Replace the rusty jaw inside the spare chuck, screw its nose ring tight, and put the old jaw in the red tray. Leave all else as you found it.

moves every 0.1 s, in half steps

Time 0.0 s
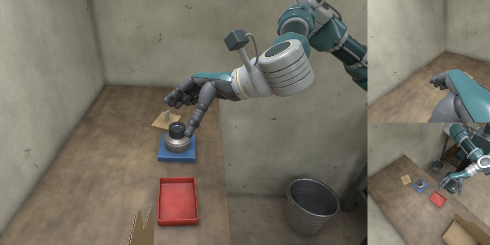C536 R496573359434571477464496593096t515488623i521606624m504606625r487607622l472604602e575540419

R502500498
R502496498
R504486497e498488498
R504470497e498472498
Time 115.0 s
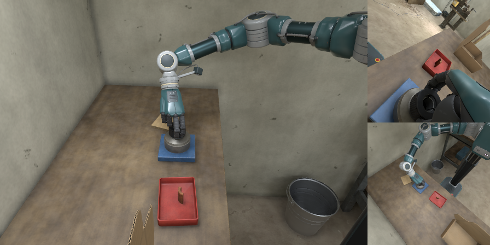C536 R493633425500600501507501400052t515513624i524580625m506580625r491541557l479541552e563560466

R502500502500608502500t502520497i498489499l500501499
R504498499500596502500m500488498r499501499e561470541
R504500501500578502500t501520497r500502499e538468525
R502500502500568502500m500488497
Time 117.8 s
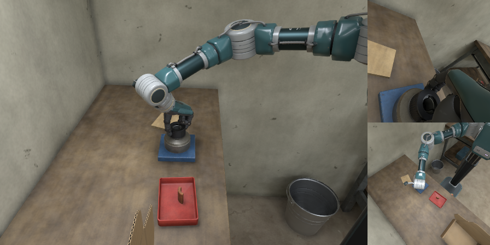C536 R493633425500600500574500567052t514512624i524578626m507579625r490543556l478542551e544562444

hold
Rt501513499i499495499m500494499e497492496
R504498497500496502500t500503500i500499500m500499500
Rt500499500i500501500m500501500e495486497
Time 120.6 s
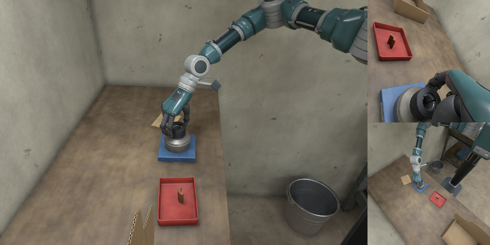C536 R493633426500600501433501426062t515508624i523585626m507586626r490540566l479539560e574548474

R503496495498426500500e487576488
R501498496498412500500
R504502501500396500500
R499498496498390500500
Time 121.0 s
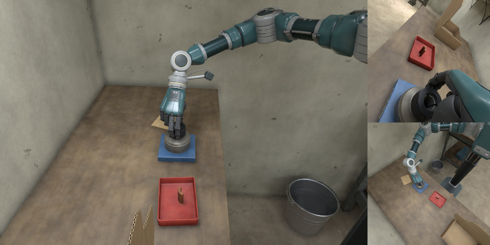C536 R493633426500600500487500401062t515508624i524585626m507586626r490540566l479539560e568560469

R499496494500390500500e414514428
R501496496502390500500
R502494498502390502500e418498417
R502496498502390500500
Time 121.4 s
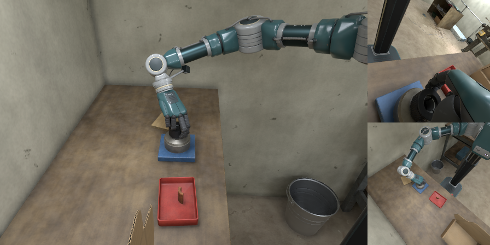C536 R493633425499600499561500421062t515508624i524585626m507586626r490540566l479539560e552562455

R502496498502390502500e435492421
R502496498502392502500
R500494500504404501500
R500494500504442499500
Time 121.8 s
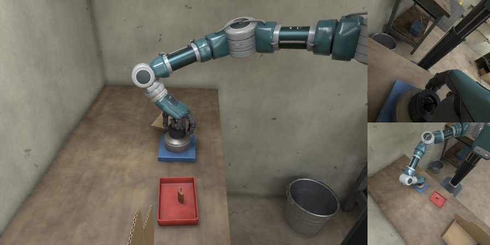C536 R493633425500600499599500483062t515508624i524585626m507586626r490540566l479539560e543560443

hold
hold
R502498500502500502500
R502498498
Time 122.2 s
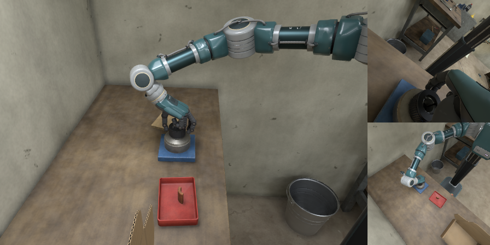C536 R493633426500600500600500492062t515508624i524585626m507586626r490540566l479539560e542560441

hold
Rt500504500i500497500m500496500
R501498496t500505500i500495500m500495500
Rm500495500
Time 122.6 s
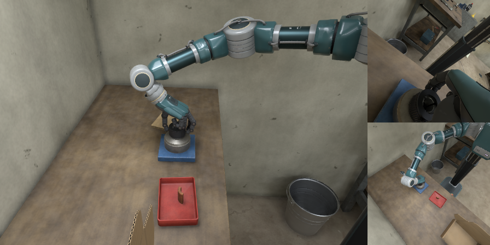C536 R493633425500600500600500492057t515510624i523583626m507583626r490540566l479539560e542560441

R503498495500502500500t500499500i500495500m500495500
R504498497t500502500i500499500m500499500
R502498498500502500500t501516498i499493499m499493498r500500498l500500498
Rt502530494i499488498m499488496r500500497
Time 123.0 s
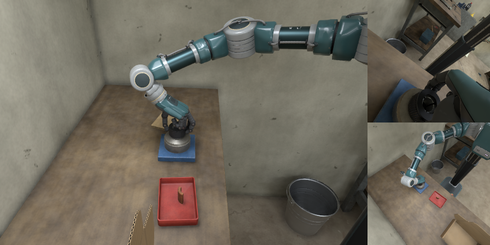C536 R493633425500600500600500491054t515512624i524581626m507581626r490540566l479539560e542560441

R504500497500502500500t503536491i499483497m499483495l500500497
R504498497500514502500t503534492r500500497
R504498497500550502500t503534492i498481497m500482496r500500497l501500498e509502514
R504498497500584500500t503533492i498482497m500483496r500500497l501501498
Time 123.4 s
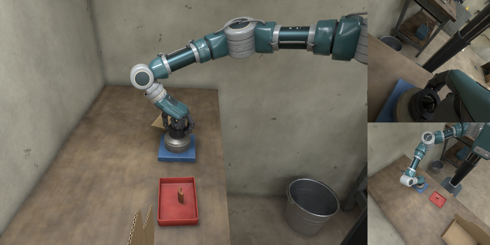C536 R493633425499600500597501476051t515514624i524580625m506580625r490540562l479539556e543560443

R504498497500602500500t502531493i498484497m500484496r500500497l501501498
R504498499500608500500t502528494i498485498m499486497r500500497l500500498e548506566
R502498500500608500500t502525495i498487498m499487497l500500498
R502498498500608500500t502524496i499488499m500488498r500501497l500500498
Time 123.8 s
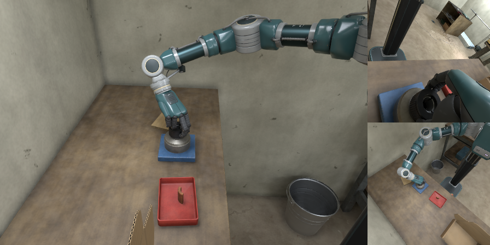C536 R493633425500600501555501416051t514513624i524580625m506580625r491540559l479540554e552561456

R502500498500608502500t502522496l500501498e578492574
R502500500500610502500i499488499m500489498
R504500499500610502500r499501499l500501499
R504500499500604502500r499501499l500501499e569474549
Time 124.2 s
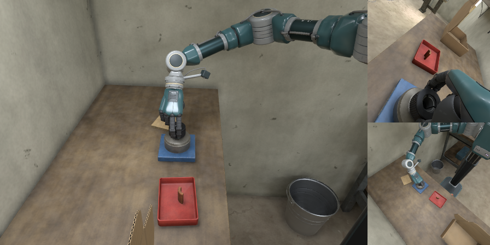C536 R493633425500600501479501402052t515513624i524580626m507580625r490541557l479541552e569559470

R502500500500588502500t502523496m499488497
R502500500500574502500e531466520
R502500500502566502500t503524496i498487498m500487497r500502499
R504500499502560500500
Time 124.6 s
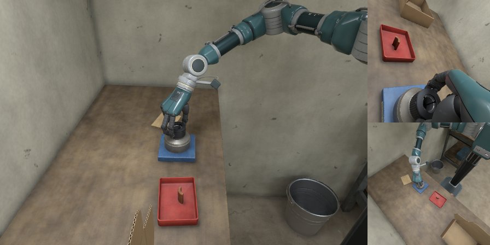C536 R493633425500600500430500429052t515513624i524580626m506580625r490542556l478542551e576552475

R504500499500554500500t502525496
R504500499500552500500i499486498e498478502
R504500499502550500500
R504502497502556498500t502525495
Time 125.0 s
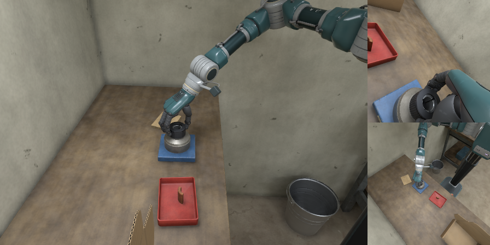C536 R493633425499600500409500459052t515513624i524580625m507580625r490543556l478542551e577547476

R504502497500564498500
R504500499500570500500
R504500499502580500500e475516487
R504500499502594500500
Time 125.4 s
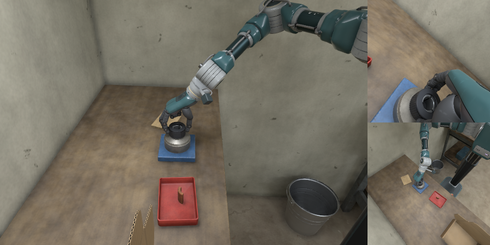C536 R493633425500600499400500507051t514514624i524580625m507580625r490543556l478542551e575551475

R504500499502606500500
R502500498502610500500e426520450
R502500498502610498500
R502500500502608498500
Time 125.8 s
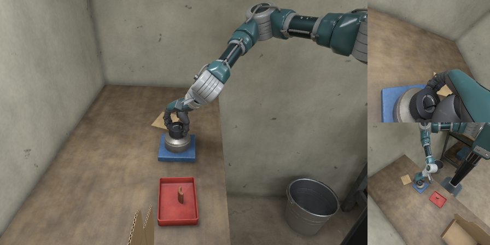C536 R493633425499600500433500574052t515513624i524580625m507580625r490543556l478542551e562555465

R502500500502608500500e437522439
R502500500502610500500
R504498497502598500500
R504498497500576500500
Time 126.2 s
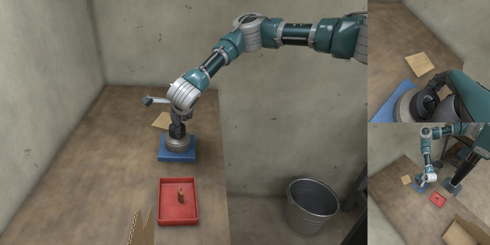C536 R493633425499600500502500600051t515513624i524579625m507579625r490543556l478542551e551561453

R504498497500560500500e477514468
R504498497500556500500
R502498498500554500500
R502498498500554500500
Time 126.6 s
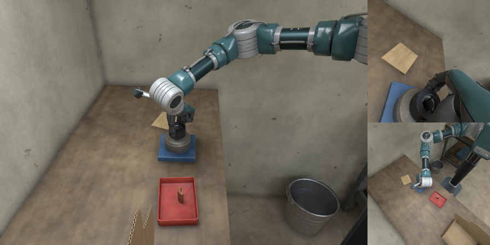C536 R493633425499600500542500591051t514513624i524579625m507579625r490543556l478542551e547564448

R504498497500554500500e485504477
R504498497500554500500t506525495i497488498e481490475
R504498497500544500500
Rt509525496m499488497e489492488
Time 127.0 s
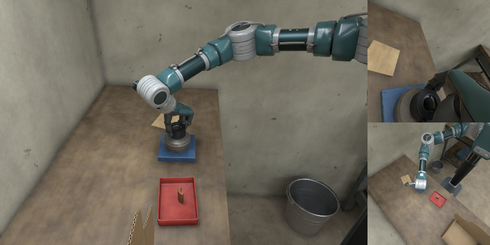C536 R493633425500600500572500570051t511513624i524579625m508580625r490543556l478542551e544563444

R504498497500508500500
hold
Rt511524496
Rt506512499i499494499m499494499
R502498498500500500500t499500500i500499500m500499500
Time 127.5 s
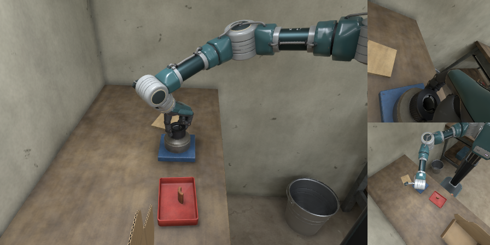C536 R493633425500600500573500568052t511513624i524579625m508580625r490543556l478542551e544562443

Rt500499500i500501500m500501500e497490496
Rt500499500i500502500m500502500
R502498498500480500500t501499500i500502500m500502500e501484504
R502498498500444500500t501498500i500503500m500503500
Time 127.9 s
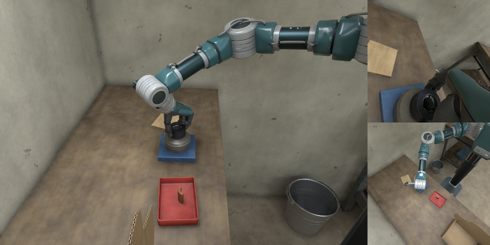C536 R493633425500600500569500572056t511511624i524581625m508582626r490543556l478542551e543560443

R504498499500416500500t502496500i499505500m500505500r500498504l500498502
R504498499500406500500t503497500m499504500l501497503e524474538
R504500499500404500500t503499500i500502500m499501500r500498507l501498506
R502498498500404500500r500500504l500499504
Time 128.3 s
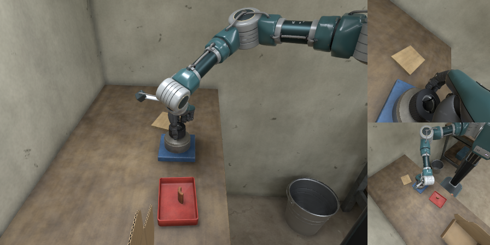C536 R493633425500600500512500599064t513507624i523586625m507586626r490541560l479539554e548555451

R502500498500404500500r500500504l500500503
R502498498498404500500t501501500l500500502
R504500499500404500500r500500502
R504498499500404500500r500500502l501500502e558482553
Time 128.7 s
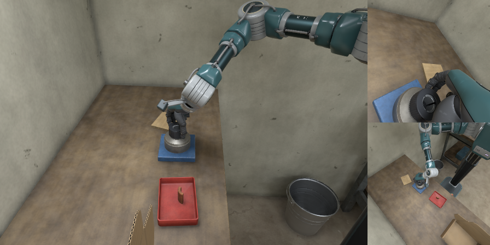C536 R493633425500600500446500584062t515508624i524586625m507585626r490541564l478539558e557552462

R502498498498404500500
R502498498498404500500r500499501e565482550
R502498498498424502500r500499501
R502498498498462502500
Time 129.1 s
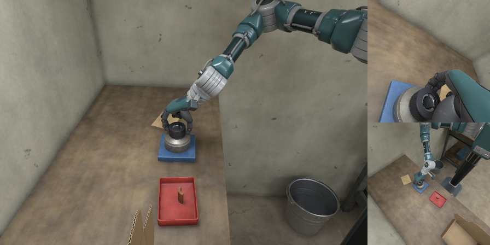C536 R493633425500600501406500534062t515508624i524586625m507585626r490541565l479539559e569548471

R502500498
hold
hold
Rt500506500i500495500m500495499
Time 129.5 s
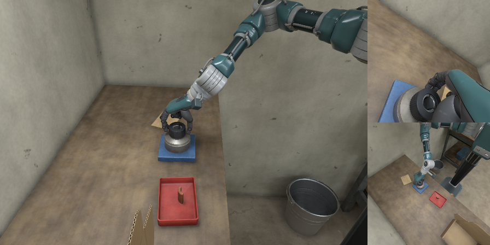C536 R493633425500600500405500530062t515508624i524586625m507585626r490540566l479539559e570548472

R502498500500502500500
Ri500495500m500495500
R502500498500502500500t500501500i499500500m500500501
Rt501513499i499494499m500495499r500500499l500500499
